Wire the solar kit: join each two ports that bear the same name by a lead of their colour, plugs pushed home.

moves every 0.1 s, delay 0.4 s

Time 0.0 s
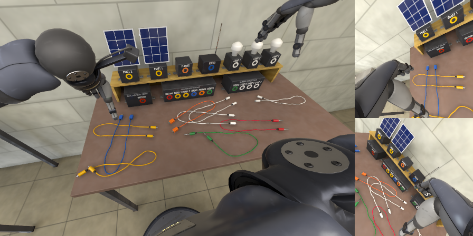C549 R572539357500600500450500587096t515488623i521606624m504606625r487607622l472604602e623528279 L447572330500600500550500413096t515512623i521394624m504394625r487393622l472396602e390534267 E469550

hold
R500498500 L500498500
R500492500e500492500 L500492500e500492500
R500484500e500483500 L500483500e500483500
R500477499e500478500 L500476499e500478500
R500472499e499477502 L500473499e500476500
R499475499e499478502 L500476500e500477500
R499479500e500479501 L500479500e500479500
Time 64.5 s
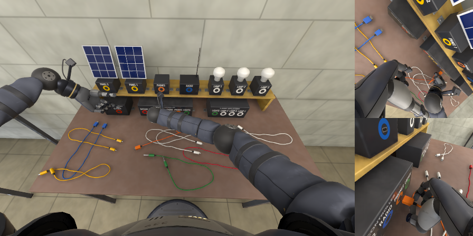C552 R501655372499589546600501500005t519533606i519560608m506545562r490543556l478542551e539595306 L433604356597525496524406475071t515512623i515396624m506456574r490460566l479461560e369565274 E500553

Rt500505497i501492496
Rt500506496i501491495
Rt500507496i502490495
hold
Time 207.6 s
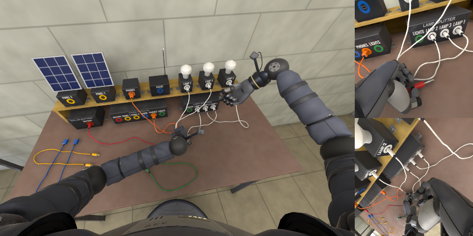C552 R545604363405526483520594528007t517532606i518563608m506544574r490540566l479540559e611585288 L514661343540591514534500406005t518468605i518439606m506456572r490460565l479461559e428620280 E500553

Li499496502
Li499496502
Lt500496500i500501502
Lt500495500i500503501
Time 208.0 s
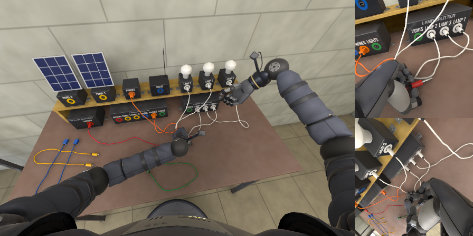C552 R545604363405526483520594528007t517532606i518563608m506544574r490540566l479540559e611585288 L515663343540591514534500406007t518469606i518438607m506457574r490460566l478461560e429620280 E500553

Li500504501
Lt500497500i501504501
Lt500499499i500502500
Lt501490494i502510495m500500497r500500498l501500498
Lt502482489i503517489r500500497
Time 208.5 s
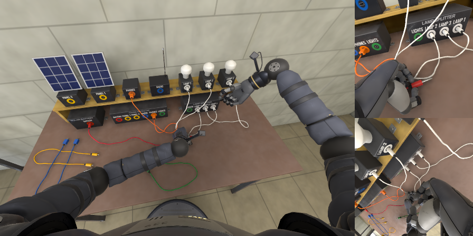C552 R545604363405526483520594528007t517532606i518563608m506544574r490540566l479540559e611585288 L515663343540591515534500406002t518466606i518440607m506457574r490460566l478461560e430620280 E500553

Lt502480487i504519487m500500497r500500497l501500497
Lm500500497r500500497
Li504520487m500500497r500500497l501500498
Lt503480487m500500497r500500497l500500498
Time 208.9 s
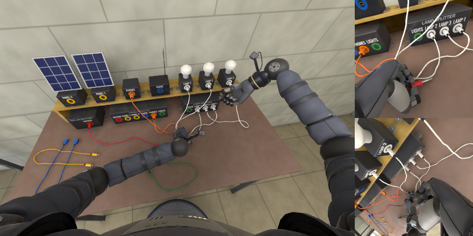C552 R545604363405526483520594528007t517532606i518563608m506544574r490540566l479540559e611585288 L515663343540591514534500406000t518464605i519442607m506456573r490460565l479461559e429620280 E500553

Lm500500497r500500497l500500498
hold
L500500499m500500497r500499497l500499498
L500492497
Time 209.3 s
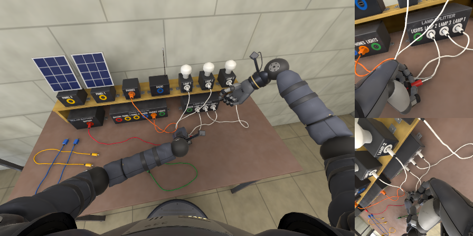C552 R545604363405526483520594528007t517532606i518563608m506544574r490540566l479540559e611585288 L515663343540591514534500406000t518464606i518442607m506456569r490460561l479461556e429620280 E500553

L500482493499498500500e498498503
L499470486499495499500t502483490i504517489m500499498r499499498l500499498e499499502
L497463479498493499500t501487493i503514492m500499498
L491463472497489499500t500489495i502511494m500499498r500499499
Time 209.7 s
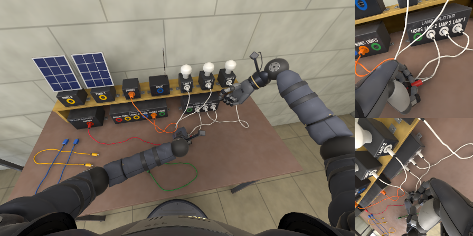C552 R545604363405526483520594528007t517532606i518563608m506544574r490540566l479540559e611585288 L515663343540591514534500406000t518463606i518442608m506456566r490460559l479460554e429620280 E500553

L484467470497486499500t501487493i503513492r500498499l500499499
L471477473497484498500t501485491i503515490e493506486
L460486480497483498500t502483490i504517489e482504484
L453494486496484498500t502481488i504519487e476503481
